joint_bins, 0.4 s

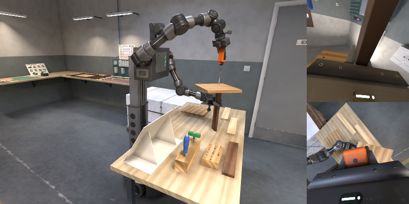R joints 127 3 -107 60 -66 40 98, 633 4 598, 21 39 -90, 88 -47 0, 42. L joints 26 -7 -4 65 -48 -3 -1, 662 -52 229, 58 -81 3, 82 58 -1, 17. Torso joints 877. Base. Camera 792 -1372 636, -45 84 -30, 88 47 1

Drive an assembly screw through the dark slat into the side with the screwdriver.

126 129 129 132 128 124 130 74 128 128 128 128 128 128 128 1 128 128 128 128
